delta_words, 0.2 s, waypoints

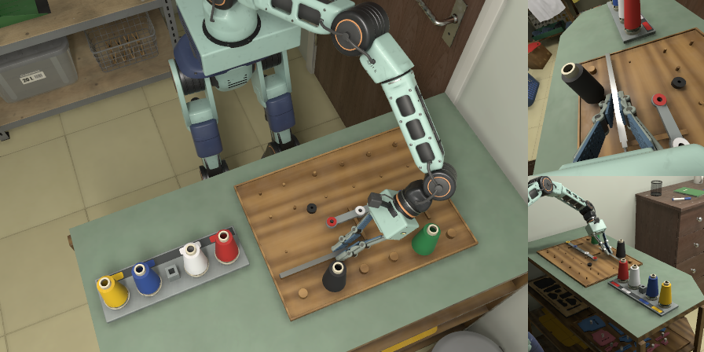R 162 1178 453, -66 70 -27, -37 1 93, 11. Base. Camera 1221, -2 87 48, 100 2 0

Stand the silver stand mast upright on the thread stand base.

R left 23 up 35 near 3 tipnear 4 cw 3 tipright 7 close 11 B500500500
